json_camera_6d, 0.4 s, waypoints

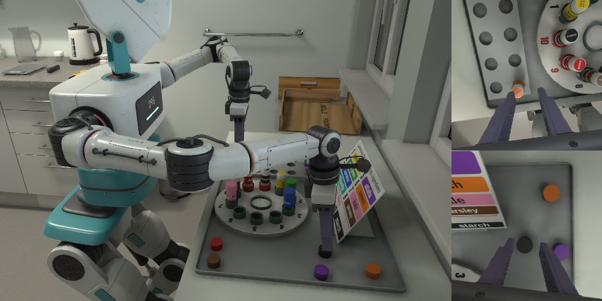R 250 214 880, 16 90 40, -31 43 -85, 46. L 46 -9 1212, 1 90 43, -14 43 -89, 41. Base. Camera 642, -1 -90 -44
{"right": {"position": [0.250, 0.214, 0.880], "rotation": [0.938, -0.014, -0.348, -0.309, 0.428, -0.849], "gripper": 0.046}, "left": {"position": [0.046, -0.009, 1.212], "rotation": [0.990, 0.050, -0.130, -0.139, 0.429, -0.892], "gripper": 0.041}, "base": [0.000, 0.000, 0.000]}

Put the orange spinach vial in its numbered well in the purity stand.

{"right": {"position": [0.250, 0.214, 0.880], "rotation": [0.938, -0.014, -0.348, -0.309, 0.428, -0.850], "gripper": 0.046}, "left": {"position": [0.048, -0.013, 1.229], "rotation": [0.990, 0.053, -0.128, -0.139, 0.437, -0.889], "gripper": 0.041}, "base": [0.000, 0.000, 0.000]}
